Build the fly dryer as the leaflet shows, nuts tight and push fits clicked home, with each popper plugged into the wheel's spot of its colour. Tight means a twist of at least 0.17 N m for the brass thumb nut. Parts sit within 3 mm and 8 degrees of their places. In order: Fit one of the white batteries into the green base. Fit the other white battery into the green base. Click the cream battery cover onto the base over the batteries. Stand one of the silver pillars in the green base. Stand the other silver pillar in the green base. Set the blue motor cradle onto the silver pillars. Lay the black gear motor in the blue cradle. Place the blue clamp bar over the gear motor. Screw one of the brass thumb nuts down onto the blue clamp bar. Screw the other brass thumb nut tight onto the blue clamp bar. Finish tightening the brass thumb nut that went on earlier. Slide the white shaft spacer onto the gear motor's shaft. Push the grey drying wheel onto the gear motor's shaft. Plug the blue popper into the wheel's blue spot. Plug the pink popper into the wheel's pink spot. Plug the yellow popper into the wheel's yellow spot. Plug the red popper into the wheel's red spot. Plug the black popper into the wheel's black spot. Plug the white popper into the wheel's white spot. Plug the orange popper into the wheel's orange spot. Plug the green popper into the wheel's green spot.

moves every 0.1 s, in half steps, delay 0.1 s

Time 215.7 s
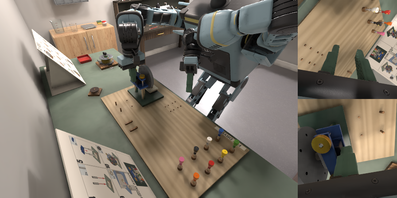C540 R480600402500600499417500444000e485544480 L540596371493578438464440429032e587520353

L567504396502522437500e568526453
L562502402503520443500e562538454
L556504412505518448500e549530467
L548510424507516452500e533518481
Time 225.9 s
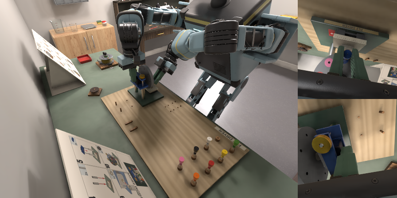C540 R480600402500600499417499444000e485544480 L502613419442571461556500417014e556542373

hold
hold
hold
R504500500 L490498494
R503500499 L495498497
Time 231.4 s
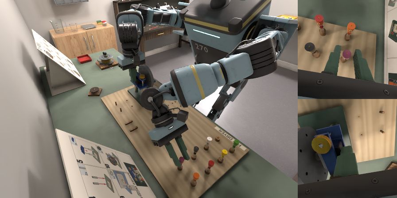C540 R480600402500600499417500444000e485544480 L522613309539571441417500444019e574550351

hold
L500494500
L500470500
L500442500498498503500
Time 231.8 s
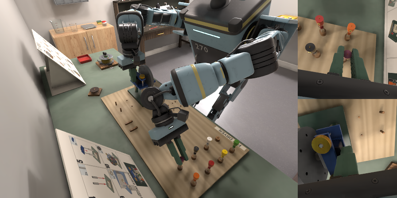C540 R480600402500600499417500444000e485544480 L522612309539571442417500444014e574549351

L498418503497494512500e515448498
L496404510497490519500e527436498
L495400523497488527500
L495402537496484533500
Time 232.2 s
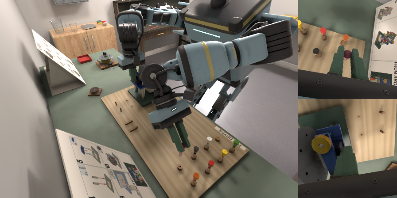C540 R480600402500600499417500444000e485544480 L522593311534574442421489440014e578539350

L491414558495482537500
L489432581497480538500e531452503
L490452598499480539500e523458505
L488468608500480540500e517468506
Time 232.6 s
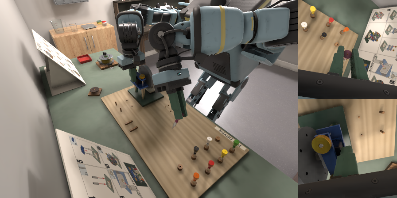C540 R480600402500600499417500444000e485544480 L520576325519580443436466431014e586527349

L487482613501480539500e506478509
L488490616503480535500e497482512
L488494616503480535500e489482517
L488498616505480534500e484484521
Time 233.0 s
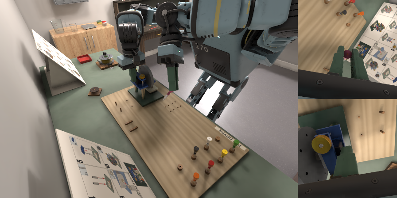C540 R480600402500600499417500444000e485544480 L517572350503584445459451423014e588521351

L487500617506480535500e478484526
L486500622508480536500e473484530
L488500623508480536500e467486536
L488502623510480537500e463486543
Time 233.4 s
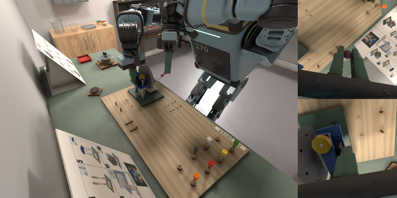C540 R480600402500600499417500444000e485544480 L514571377489585448486447417014e583517357

L487508625511478538500e461488546
L485512623511478538500e457488556
L486522619514478537500e455492559
L487532617517478540500e454500561
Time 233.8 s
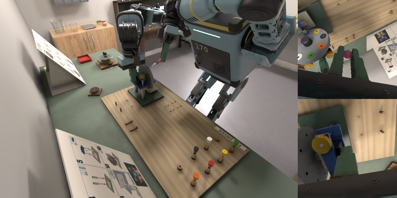C540 R480600402500600499417500444000e485544480 L511574404473583451515453413014e574514368

L488550608518476542500
L490566593519478541500
L491578566518482535500
L492584538517484530500e463538528
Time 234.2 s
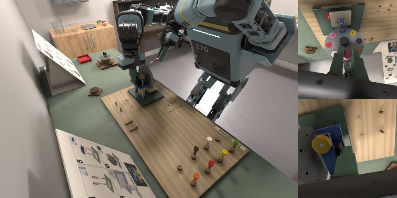C540 R480600402500600499417500444000e485544480 L509586426456578456541474413014e563517382

L489586521516486527500e467544522
L484582514514488526500e469550516
L477566502514488523500e477544507
L475546494513492518500
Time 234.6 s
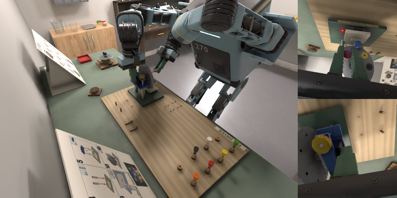C540 R480600402500600499417500444000e485544480 L506604431445573459553493416014e555527387

L485524493506496509500
hold
hold
L502500501
L500500500
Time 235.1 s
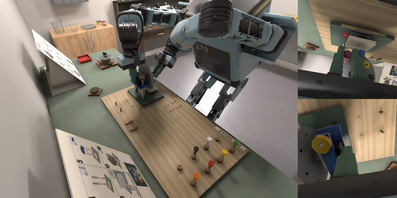C540 R480600402500600499417500444000e485544480 L503609430442571460556500417014e554531387

L495500497
L490502494
L490502494
L493500496
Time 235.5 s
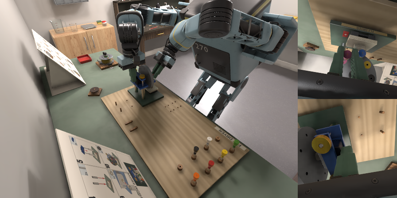C540 R480600402500600499417500444000e485544480 L501609429442571460556500417014e554532386

L495500497
L495500497
L493498496
L493498493
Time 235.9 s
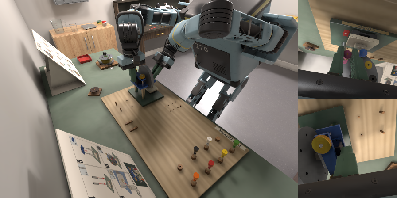C540 R480600402500600499417500444000e485544480 L500609428442571460556500417014e554532386

hold
L498500499
hold
hold
L497500498
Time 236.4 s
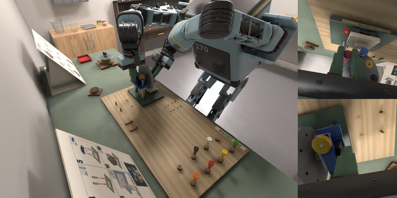C540 R480600402500600499417500444000e485544480 L499609427442571460556500417014e554532385

L492500495
R503500502 L490500494
R505500503 L488500492
L486500489
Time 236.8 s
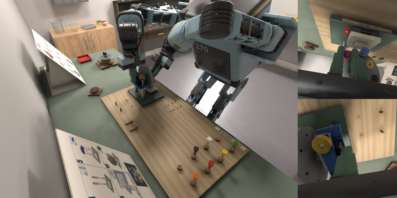C540 R480600402500600499417499444000e485544480 L498609427442571461556500417014e554532385

R507500504 L484498488
hold
hold
L486498489
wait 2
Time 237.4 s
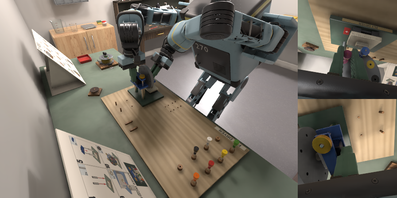C540 R480600402499600499417499444000e485544480 L498609426443572461556500417014e554533384

R503500502 L491498492
R500500500 L495498497
L498498499
L503500502
hold
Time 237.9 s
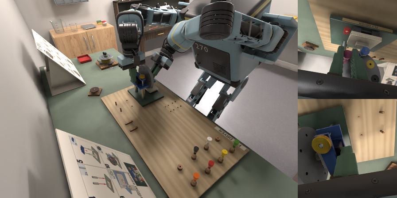C540 R480600402500600499417500444000e485544480 L498609426442571461556500417014e554533384

hold
L503500502500500500512
hold
hold
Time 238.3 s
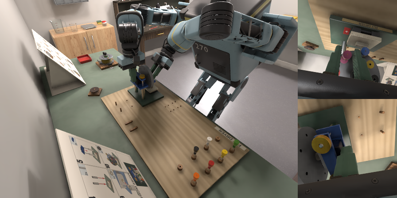C540 R480600402500600499417500444000e485544480 L498609426442571460556500417026e554533384

hold
L503496502e501490506
L520480513498500499500
L539462525498500496500
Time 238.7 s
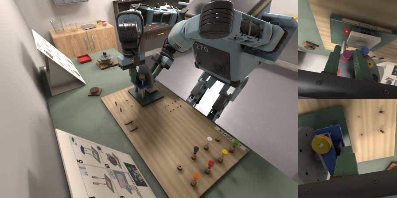C540 R480600402500600499417500444000e485544480 L499608427442571460556500417026e554532385

L545454526495504490500
L541454517492506483500
L536470488492508479500
L532486457490510475500e528476463
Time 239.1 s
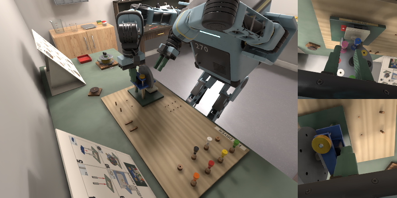C540 R480600402500600499417500444000e485544480 L508599431447574459553491415026e556525387

L536496426489514469500e538482444
L543500404486516463500e548488424
L545502389488518456500e559490419
L548502384489520455500
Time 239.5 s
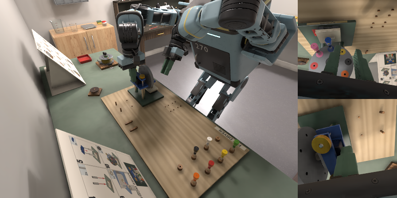C540 R480600402500600499417500444000e485544480 L517598413462582457538471412026e564522374

L551502383489520455500
L550502380490522453500
L550500380492522452500e570504438
L549500382494522454500e566504449
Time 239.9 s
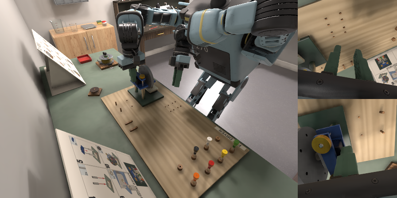C540 R480600402500600499417500444000e485544480 L528598387485588455510456411026e580522357

L549498382496522455500e561510456
L549498382497522453500e554512463
L551500383500524452500e548514469
L549498382501524453500e542514475
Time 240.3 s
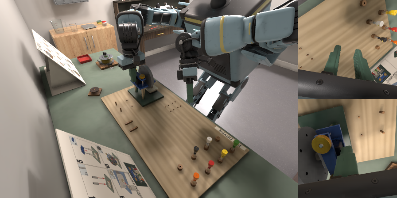C540 R480600402500600499417500444000e485544480 L539598360509588454479456413026e594524346

L550496380502522452500e537514479
L550496380504522453500e530514483
L547496385506522454500e520514487
L544496390506520457500e511514490
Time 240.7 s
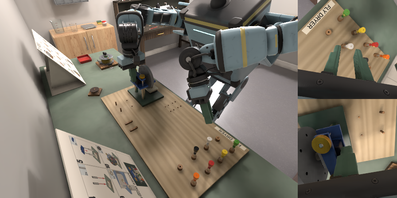C540 R480600402500600499417500444000e485544480 L550598334532583454451473417026e603527341

L538504408506516461500e499514494
L527514432507514467500
L515526462506512473500
L508536484504510479500
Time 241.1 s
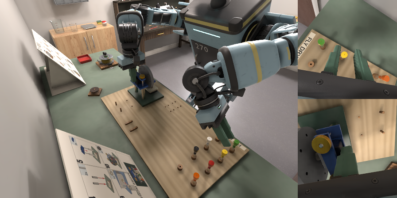C540 R480600402500600499417500444000e485544480 L557600316549574454437494422026e604531339

L503526495501506487500
hold
hold
hold
L500520500
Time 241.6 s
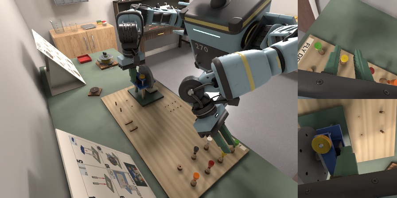C540 R480600402500600499417500444000e485544480 L558604314553571454434500425026e600534340

L500540500499500502500
L500542500
L500534500
L500518500
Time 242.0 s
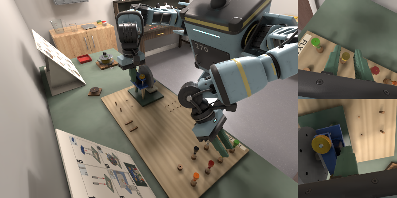C540 R480600402500600499417500444000e485544480 L558611314553571453434499425026e599538339

L500506500
hold
hold
L500500500500500500474
hold
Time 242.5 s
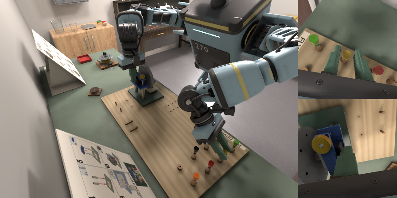C540 R480600402500600499417500444000e485544480 L558613314553571453434499425026e598539339

hold
hold
L500494500
L500470500499500502500
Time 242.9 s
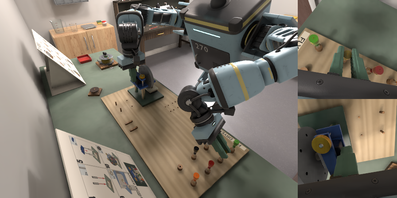C540 R480600402500600499417500444000e485544480 L558613314553571453434499425015e598539339

L499444502500498504500
L497430505498496511500
L494432510494494517500
L490448527493490522500
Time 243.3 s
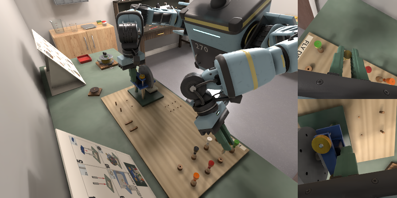C540 R480600402500600499417500444000e485544480 L558601315549573453436494424015e602534339

L482466543493488526500
L479476551494488527500
L478480557494490527500e505478508
L474484571495488530500
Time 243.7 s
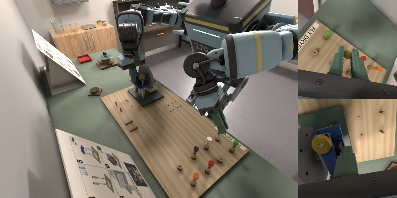C540 R480600402500600499417500444000e485544480 L554593325538579453445478419015e607530339

L467484586495484537500
L460488600495480544500
L456490614496476547500e478478517
L455494618499476549500e469476523
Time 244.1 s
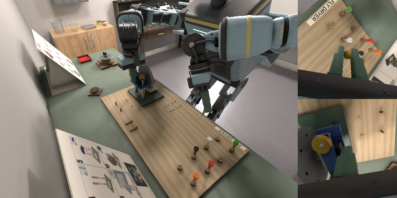C540 R480600402500600499417500444000e485544480 L546590345519586452466460415015e606526341

L454496620501476550500e463480524
L452498619503476552500e457482527
L452502619504476550500e445482534
L452508619507476549500e439484539
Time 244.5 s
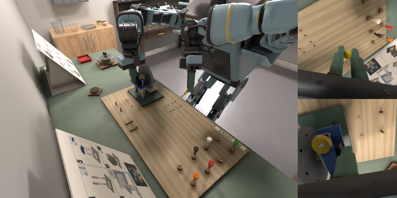C540 R480600402500600499417500444000e485544480 L536589371494588453499453412015e597521347

L452514619510476551500e431492548
L455524616513476551500e426500552
L455532611513478551500
L462538597512482544500
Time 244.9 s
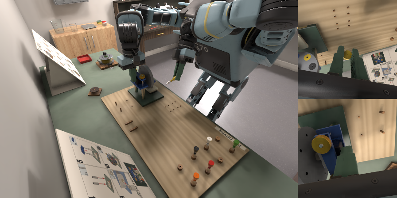C540 R480600402500600499417500444000e485544480 L526594397469584456531465412014e582518357

L467540578513484539500
L466542561514484537500e442532546
L465546551513486535500
L463544531514488530500
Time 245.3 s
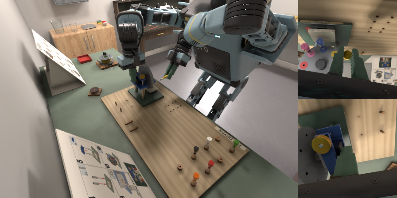C540 R480600402500600499417500444000e485544480 L518603414450576458550486414014e566524369

L465536511512490526500
L479520499506496516500
L494506498
hold
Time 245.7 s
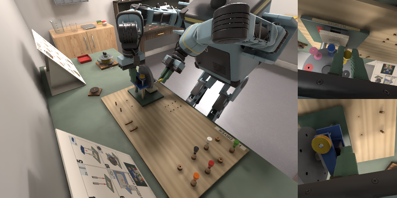C540 R480600402500600499417500444000e485544480 L512609416441570461556500417014e560532372

hold
L493500496
L488500492500498500500
L490500494
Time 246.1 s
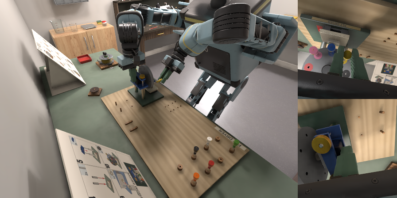C540 R480600402500600499417500444000e485544480 L511609415441570460556500417014e561532372

L492500495
L493500496
L495500497e501496503
L493500496e501496503
